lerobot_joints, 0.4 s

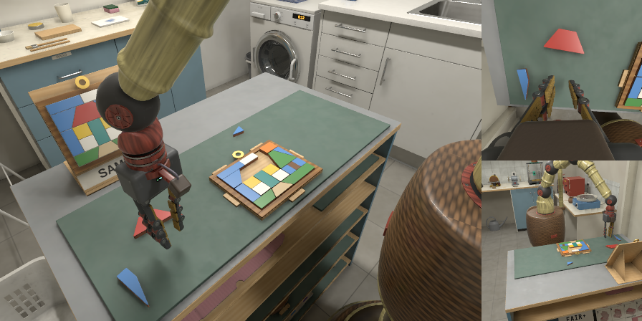R joints -32 26 34 80 -1 40 37, 550 326 72, 0 -1 -100, -8 -100 1, 32. Torso joints 254. Camera 205 543 545, 46 -62 -63, -82 -57 -4
{"j1.pos": -32.2, "j2.pos": 26.0, "j3.pos": 33.5, "j4.pos": 80.5, "j5.pos": -0.6, "j6.pos": 40.1, "j7.pos": 37.2, "grip.pos": 24, "t1.pos": 253.8}

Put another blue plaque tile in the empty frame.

{"j1.pos": -38.1, "j2.pos": 35.5, "j3.pos": 29.4, "j4.pos": 69.9, "j5.pos": -0.3, "j6.pos": 44.5, "j7.pos": 40.6, "grip.pos": 24, "t1.pos": 253.8}
